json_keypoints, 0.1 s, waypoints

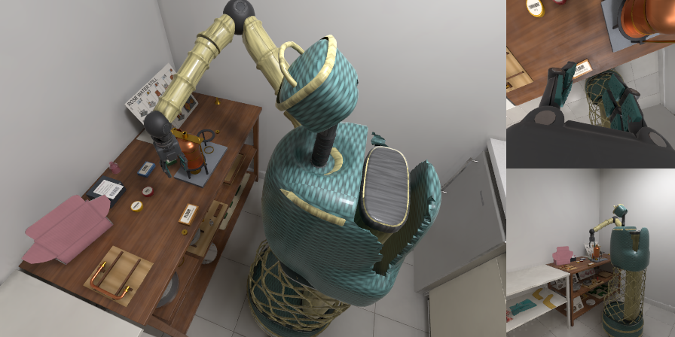R 580 -17 279, 0 -1 -100, -64 -77 1, 58. Base. Camera 52 490 1091, 23 -58 -78, -94 -35 -1
{"arm": {"points": [580.7, -14.9, 398.5, 605.0, 13.5, 278.0, 555.4, -46.5, 279.1]}, "base": [0.0, 0.0, 0.000]}

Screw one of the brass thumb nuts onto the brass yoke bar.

{"arm": {"points": [556.3, 55.0, 366.0, 586.6, 78.9, 245.8, 525.4, 30.8, 246.1]}, "base": [-0.3, 0.0, 0.001]}
